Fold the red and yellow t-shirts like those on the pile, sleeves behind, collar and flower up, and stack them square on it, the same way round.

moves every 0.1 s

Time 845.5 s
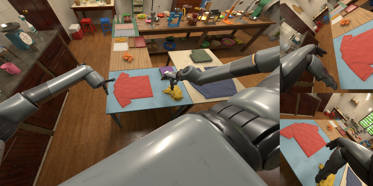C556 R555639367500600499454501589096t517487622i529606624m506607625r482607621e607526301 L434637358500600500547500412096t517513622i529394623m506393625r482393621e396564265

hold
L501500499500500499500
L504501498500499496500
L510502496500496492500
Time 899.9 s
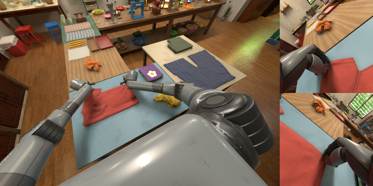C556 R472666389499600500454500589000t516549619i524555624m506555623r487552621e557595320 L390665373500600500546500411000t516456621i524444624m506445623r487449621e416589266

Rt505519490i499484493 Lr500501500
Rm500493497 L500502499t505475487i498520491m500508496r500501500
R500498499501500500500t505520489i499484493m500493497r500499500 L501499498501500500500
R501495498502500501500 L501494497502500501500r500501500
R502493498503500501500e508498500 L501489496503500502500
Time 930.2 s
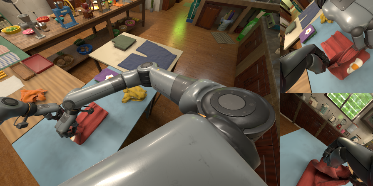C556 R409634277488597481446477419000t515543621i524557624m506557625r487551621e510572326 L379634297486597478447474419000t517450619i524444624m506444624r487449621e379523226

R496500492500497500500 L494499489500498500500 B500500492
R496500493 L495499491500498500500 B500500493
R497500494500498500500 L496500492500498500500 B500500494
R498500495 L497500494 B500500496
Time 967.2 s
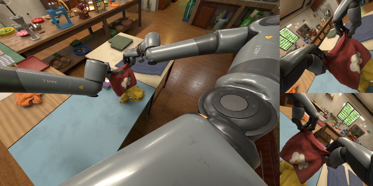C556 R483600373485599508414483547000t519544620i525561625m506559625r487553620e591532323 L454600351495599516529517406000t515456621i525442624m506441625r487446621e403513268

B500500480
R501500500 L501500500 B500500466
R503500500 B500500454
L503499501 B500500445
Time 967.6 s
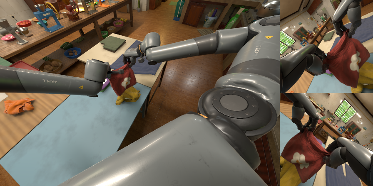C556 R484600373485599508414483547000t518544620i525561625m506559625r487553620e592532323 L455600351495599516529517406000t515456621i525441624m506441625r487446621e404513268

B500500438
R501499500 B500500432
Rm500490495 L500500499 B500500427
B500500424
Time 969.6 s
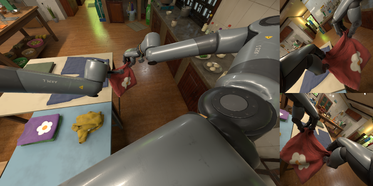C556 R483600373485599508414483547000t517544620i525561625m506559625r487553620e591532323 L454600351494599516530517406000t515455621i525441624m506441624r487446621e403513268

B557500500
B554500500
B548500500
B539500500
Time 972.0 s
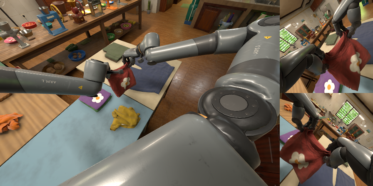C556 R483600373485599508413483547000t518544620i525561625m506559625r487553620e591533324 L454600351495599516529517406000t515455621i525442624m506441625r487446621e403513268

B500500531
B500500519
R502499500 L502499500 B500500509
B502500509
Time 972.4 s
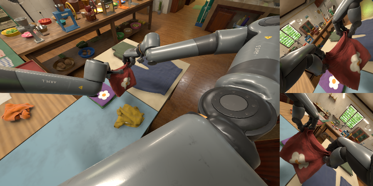C556 R483600373485599508414483547000t518544620i525561625m506559624r487553620e592533323 L454600351495599516529517406000t515455620i525442624m506441625r487446621e403513268

L502500501 B505500523
L499501501 B507500542
R496501500 L495501500 B509500556
B511500560
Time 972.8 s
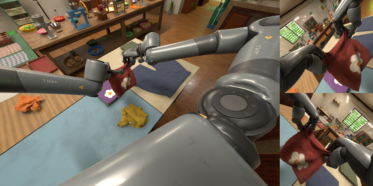C556 R483600373485598508414483547000t518544620i525561625m506559624r487553620e591533323 L454600351494599516529517406000t514455620i525442624m506441625r487446621e402513268

B510500556
B508500545
B505500528
hold
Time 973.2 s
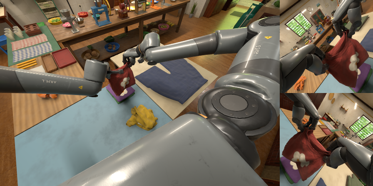C556 R483600373485599508413483547000t518545620i525561625m506559624r487553620e592533323 L454600351495599516529517406000t514455620i525442624m506441625r487446621e404513268

R503499500 L503499500
hold
hold
L499500500
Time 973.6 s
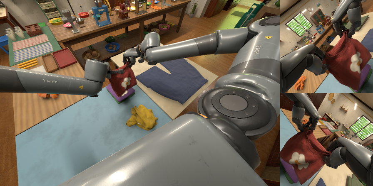C556 R483600373485598508414483547000t518545620i525561625m506559624r487553620e591533323 L454600351495599516529517406000t514455620i525442624m506441625r487446621e403513268

hold
hold
hold
hold
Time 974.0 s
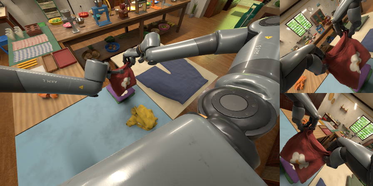C556 R483600373485599508414483547000t518545620i525561625m506559624r487553620e591533323 L454600351495599516529517406000t514455620i525442624m506441625r487446621e403513268

hold
hold
R499507499 L499507499500499500500
R498514499500499499500 L499514498
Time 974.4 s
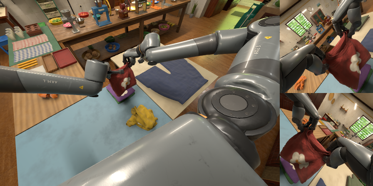C556 R483601373485599508414483547000t518545620i525561625m506559624r487553620e591533324 L454601351494599516530517406000t514455620i525442624m506441625r487446621e403514269

R498517500499498499500 L499517497499499499500
R498516500 L499516498499498499500
R497516499500498500500 L499516497499498500500
R498516499500498499500 L499516497e502507505
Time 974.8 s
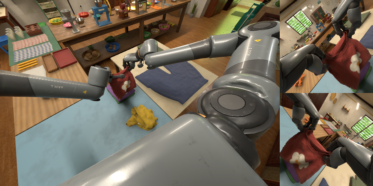C556 R482609373486599507412484545000t518545620i525561625m506559624r487553620e590537326 L454609350495599515532516407000t514455620i524442624m506441625r487446621e403519270

R498516499 L499516497499499500500
R499516499499499499500 L499516497499498499500
R499516499499498499500 L499516498
R497516500 L498515499499499500500
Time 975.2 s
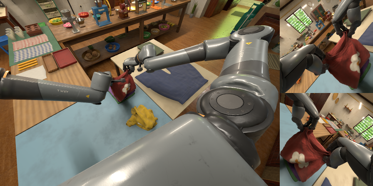C556 R481616372487599506411486543000t518545620i525561625m506559624r487553620e587540328 L453616349495599514534514407000t514455620i524442624m506441625r487446621e403523272

R493514506500499499500 L494513504498499500500
R490511512499500498500 L490511511498499499500
R488509514499500497500 L489510514498500498500e501504502
R487509514499500497500 L487509514497500499500
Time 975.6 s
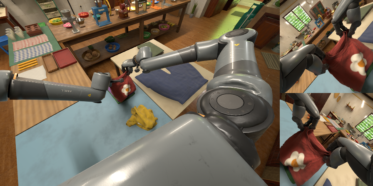C556 R478621376489599505410488543000t518545620i525561625m506559624r487553620e581543332 L450621352496599511535512407000t514455620i524442624m506441625r487446621e403527274

R488508514499500497500 L487509514497500499500
R489509514498500497500 L489510514497500499500
R489511513498500497500 L490512513497500499500
R489515513499500496500e477503509 L489514513497500499500
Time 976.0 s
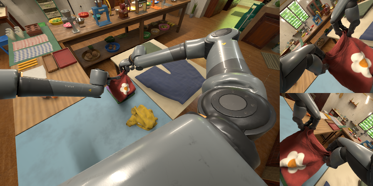C556 R472626383495600502410494543000t518545620i525561625m506559624r487553620e572545336 L445626359498600505535506407000t514455620i524442624m506441625r487446621e405530275

R489516513499500496500 L489516513496500498500
R488515513498500496500 L489516514496500498500
R489516513498500496500 L489515513496500499500e509509508
R490514513499500496500 L491514512496500499500r500501500e510508508
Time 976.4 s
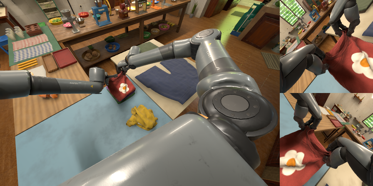C556 R468633388501600499410501543000t518544620i525561625m506559624r487553620e561547339 L440633364500600499535499406000t514455621i524442624m506441625r487446621e408534278

R495508508m500490496 L494508508e505506504
R499502502 Le501502501
R501500499500500500500 L501499499
R501499499
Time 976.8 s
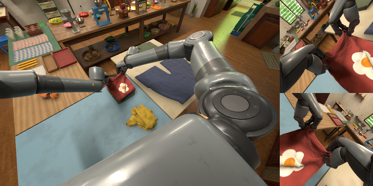C556 R466636390503600498410503543000t518544620i525561625m506559625r487553620e557549340 L439636367501600497535497406000t514455621i524442624m506441625r487447621e409536279

Ri498478491
hold
L499500500
L499500499
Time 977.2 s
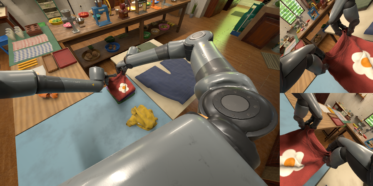C556 R466636390503600498410503543000t518544620i525561625m506559625r487553620e557549340 L439636366501600497535497406000t514455621i524442624m506441625r487447621e409536279

R500499499 L499500499
hold
R500500500
hold
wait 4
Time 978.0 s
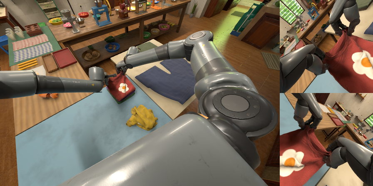C556 R466636390503600499410503543000t518544620i525561625m506559625r487553620e557549340 L438636366501600497535497406000t514455621i524442624m506441625r487447621e409536279

R497506503499500498500 L497506503498500499500
R494512507498500497500 L494512507497500499500
R492514509498500497500 L492515509496500499500
R492514509499500496500 L491515509496500498500
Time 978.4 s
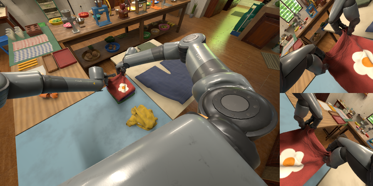C556 R464640393506600496410507543000t518544620i525561625m506559625r487553620e551552341 L436640369502600493535493407000t514455621i524442624m506441625r487447621e411539281

R493514508499500496500 L493514508497500499500
R493513508499500497500 L494513507497500499500
R495513507499500497500 L494513506496500499500
R496513505498500496500 L495513505496500499500
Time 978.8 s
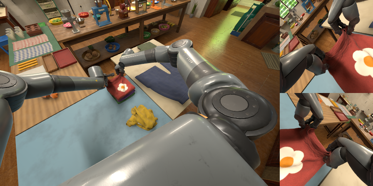C556 R461646396512599494410513542000t518544620i525561625m506559625r487553620e542557340 L433646372505599487535486407000t514455621i524442624m506441625r487447621e415545283

R497514505498500495500 L497513505496500499500
R497513506499500496500 L496513504496500498500
R497513505499500496500 L496513504496500499500
R496512504499500496500 L496512504496500499500
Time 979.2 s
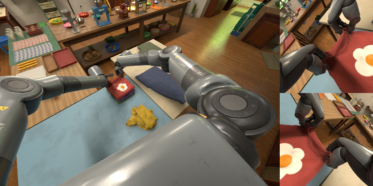C556 R460652398518598491412520542000t518544620i525560625m506559625r487553620e533562338 L432652374507598481534480408000t514455621i524442624m506441625r487447621e419552285

R497507502499500497500 L497508502
hold
hold
R501502501 L500503500
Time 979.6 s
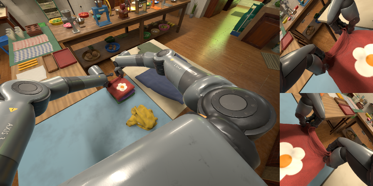C556 R459654399521597491412523542000t518544620i525560625m506559625r487553620e528564337 L431653375508597479534478409000t514455621i524442624m506441625r487447621e420555285

R500502501
hold
hold
hold
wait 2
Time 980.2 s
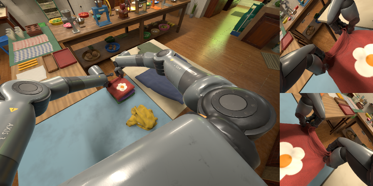C556 R459654399521597491412523542000t518544620i525560625m506559625r487553620e528564337 L431653375508597479534478409000t514456621i524442624m506441625r487447621e421555285

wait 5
R500501501500500501500t503522490i498480492 L499502500501500500500t506478489i499517493r500499500
R499500502500500502500t501510496i499487495m500495497r500503501 L499502501502500501500t504489496i499510496m500506497r500497500e501495501
R498500502501500502500t499495501i500496498m500500499r499507501 L499502502t503505501i500501499m500501499r499493500e502498501
Rt499489503i500500499m500502500r499507500 L499501502501500501500t502511503i500498501m500499500r499493500e500499499
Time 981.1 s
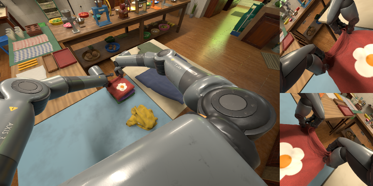C556 R459653399518598491412520542000t518543621i525561625m506559625r487556621e529564337 L431653375507598481534479408000t515457621i524442624m506441625r487444621e421554285

R499500502501500501500t499485503i500503500m500505500r499508500 L499501502502500501500t503515503i501494501m500495500r499492500e499500500
R498500502501500502500t499488502i500503500m500504500r500504500 Li500495501m500496500r500496500e500498500
Rt499487501i501506500m500506500r499506500 L499500501502500500500t501514501i501490500m500493500r499494500
R499499501500500502500t499492500i500502500m500502500r500502500 L500500502503500500500t501508501i501494501m500499500r500498500
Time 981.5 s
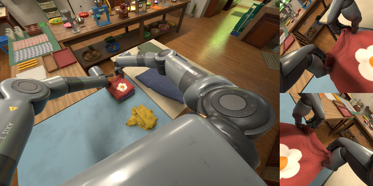C556 R459653400517598493411518542019t517528624i525563625m506564624r486563621e530565337 L430653376506598483534482408018t517471624i525438624m506436625r486437621e421554285

R498499501501500502500t500492500i501506500m500505500r499506500 L499500502502499501500t500512500i501489500m500495500r499494500
R498499501501500502500t500500499i500502500m500502500r500503500 L499500501502500501500t500507500i501492500m500498500r500497500
R498499501501500502500t500498500i501506500m500506500r499507500 L499500502502500501500t500510499i501487500m500493500r499493500
R498499501501500502500t500501500i500503500m500503500r500503500 L499499502502500501500t500504499i501491500m500497500r500497500
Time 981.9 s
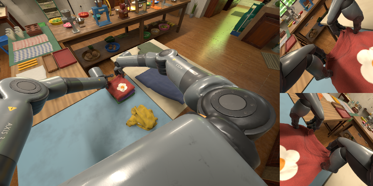C556 R458653400514599494411515542029t517523623i525568625m506568625r485569621e531565337 L430653377505599486535486407035t518482624i526429624m506432625r485431621e420553285

R499496501501500503500t500497500i501505500m500506500r500505500 L499496501503500501500t500506499i501490500m500495500r500495500
R501491501502500505500t500499500i500502500m500502500r500502500 L499492500505500502500i501492500m500495500r500495500
R501489501503500506500t500496500i500504500m500504500r500504500e516491506 L499490499506500502500t499499500i500499500
R501489501503500506500t500498500i500502500m500502500r500502500e515489504 L500489499506500502500i500503501m500496500r500496500
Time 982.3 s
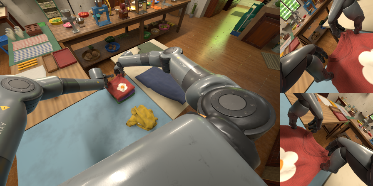C556 R457650401507600497410508543036t516521624i526573625m506573625r485573621e536562338 L429650377502600493535493407048t517486623i527419624m506425625r485425621e417550284

R501489501503500505500t500496500i500504500m500504500r500504500 L499489499505500502500
R502490500502500505500 L499489498505500502500
R506487497502500506500 L500487493506500501500i500501500
R511483495502500506500 L500484487506500501500
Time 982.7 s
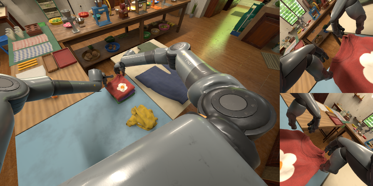C556 R459645401499600501410499543043t516517624i526576625m506577625r485577621e544558340 L429645376499600502535502407044t517484623i526423625m506423625r485423621e412546281

R512481494502500505500 L501481484505500502500
R512481493503500505500 L502481483505500502500
R513482493503500505500 L501482483505500502500
R513483494502500505500 L501482485505500502500
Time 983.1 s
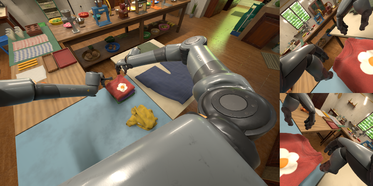C556 R464637398491599505410490543043t516517624i526577625m506577625r485577621e556553340 L429637369496599510535511407044t517484623i526423625m506423625r485423621e403540276

R512482494502500505500 L501482485505500501500
R512483494502499505500 L501484485504500501500e489487489
R507490496 L501490490
R502497499500500501500 L500497497
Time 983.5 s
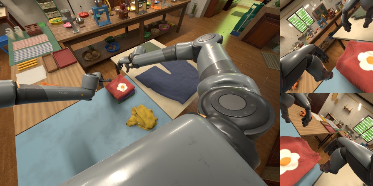C556 R468630396485598508411483542043t516517624i526577625m506577625r485577621e565550338 L430630364494598516535518408044t517484623i526423625m506423625r485423621e398536272

R499500500 L499501501500500500500
hold
L500500500
hold
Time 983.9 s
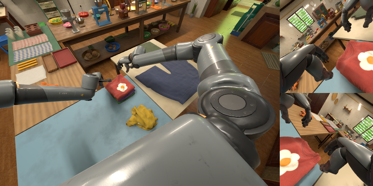C556 R468630396484599507411483542043t516517624i526577625m506577625r485577621e566550338 L430630363494598516535517408044t517484623i526423625m506423625r485423621e399536271

hold
R501500500
L500500500
hold
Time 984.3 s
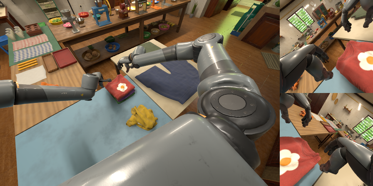C556 R468630396484598508411483542043t516517624i526577625m506577625r485577621e566550338 L430630363494598516535517408044t517484623i526423625m506423625r485423621e399536271

hold
R499502498499502499500t500498500i500502500m500502500r500502500 L506502499499501500500t500503501i500498500m500497500r500497500
R498505497498504498500 L511505498498501499500
R498506497498505498500t501495500i500505500m500505500r500505500 L513506499497501499500t500506500i501494500m500493500r499493500
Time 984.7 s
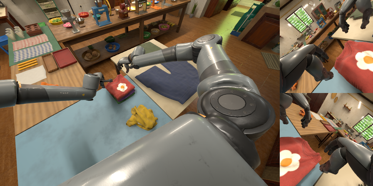C556 R468631395486599506412485545046t516516624i526578625m506578625r485578621e565551338 L432631363495599515535516407048t517486624i526422625m506421625r485421621e399536272

R498506498499505498500t501498500i500502500m500502500r500502500 L513506499497501499500t500501500i500498500m500498500r500498500
R498506498499505498500t500494500i501505500m500505500r500505500 L513506499497501499500t500506500i501493500m500494500r499494500
R498506497499505497500t500498500i500502500m500502500r500502500 L512506498497501499500t500502500i500498500m500499500r500498500
R497505497499505497500t500494500i501506500m500506500r499506500 L513506498498501499500t500507500i501493500m500493500r499493500
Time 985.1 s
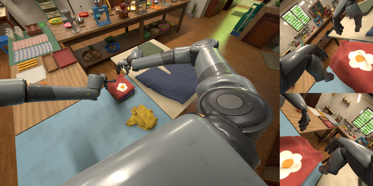C556 R467633394490599505415489552055t517511624i527582625m506583625r484583621e565555338 L438634362496599510533511406059t517491624i527416625m506416625r484415621e402537275

R497506497498505498500t500498500i500502500m500502500r500502500 L512506498498501499500t500503500i500498500m500498500r500498500
R498506497498505498500t500494500i501506500m500506500r499506500 L512506498497501499500t500508500i501493500m500493500r499493500
R497505497499505498500t500498500i500502500m500502500r500502500 L512505499497501499500t500503500i500497500m500497500r500498500e508499506
R497505497499505498500t500493500i501506500m500506500r499506500 L513505499498501500500t500507500i501493500m500492500r499493500e508499506
